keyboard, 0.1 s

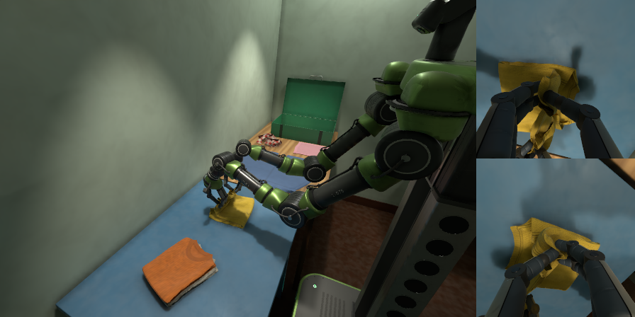R -7 658 927, 12 99 -6, 99 -11 10, 0, tips 0 -4 144, 12 7 147, -12 10 142. L -85 658 818, 13 99 -6, -91 14 39, 0, tips 0 -9 138, 12 -22 146, -12 -23 147. Base. Camera 742, 1 46 89, 100 -2 0

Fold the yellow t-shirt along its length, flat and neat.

R> d8 r9 s3 L> d8 r10 s3
